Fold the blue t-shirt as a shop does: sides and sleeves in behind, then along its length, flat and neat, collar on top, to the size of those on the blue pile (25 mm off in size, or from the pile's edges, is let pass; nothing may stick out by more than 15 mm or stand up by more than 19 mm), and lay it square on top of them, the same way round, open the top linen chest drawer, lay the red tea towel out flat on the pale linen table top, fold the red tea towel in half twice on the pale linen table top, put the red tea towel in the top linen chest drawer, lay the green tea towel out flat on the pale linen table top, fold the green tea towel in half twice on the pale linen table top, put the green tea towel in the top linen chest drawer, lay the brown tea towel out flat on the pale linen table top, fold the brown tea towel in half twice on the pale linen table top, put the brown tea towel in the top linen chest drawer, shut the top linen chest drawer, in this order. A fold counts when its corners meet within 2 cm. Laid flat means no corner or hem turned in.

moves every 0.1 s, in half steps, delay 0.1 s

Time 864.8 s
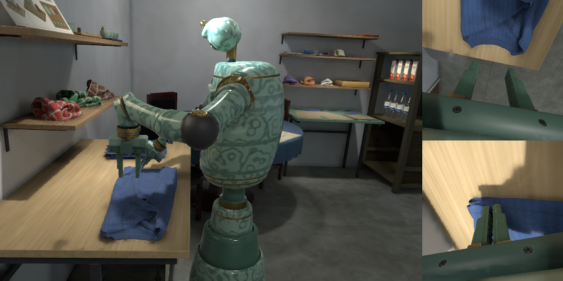C515 R416644639436577498577564503004e497576690 L440596483500600500600500504041e494544436

R503494500500500500510
hold
R503494500500500500505
R510494501
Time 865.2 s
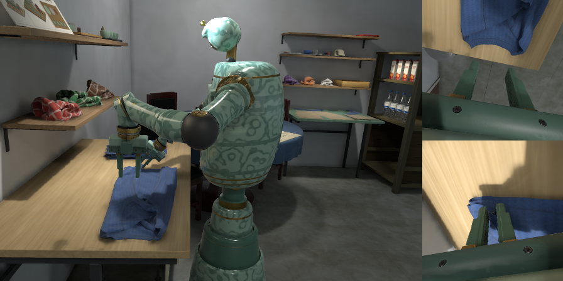C515 R416643639436577498577564503019e497575690 L440596483500600500600500504041e494544436

R518494501500500500505
R524492501
R527490501499500499503
R528484502501500490500
